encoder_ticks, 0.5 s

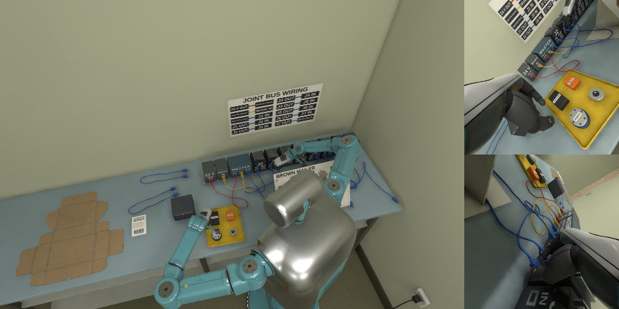R joints 92 76 -120 95 125 -23 -78, 460 -398 50, 24 -11 -97, 48 87 2, 3, tips 16 34 124, 16 59 125, 6 45 63. L joints 83 64 -86 127 69 -53 21, 419 175 172, 0 0 -100, -68 73 0, 15, tips 15 -26 124, 15 -68 125, 6 -43 74. Torso joints 353. Base. Camera -176 474 1492, 49 -40 -78, -68 -73 -5
3095,2915,683,3125,3473,1781,1161,3,16,34,124,16,59,125,6,45,63,2995,2771,1070,3495,2833,1449,2290,15,15,-26,124,15,-68,125,6,-43,74,353,0,0,2048

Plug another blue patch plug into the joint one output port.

3082,2908,698,3100,3497,1771,1136,0,20,73,103,25,20,101,6,44,64,2996,2768,1069,3493,2833,1448,2291,15,16,-25,124,16,-67,125,6,-43,74,353,0,0,2048
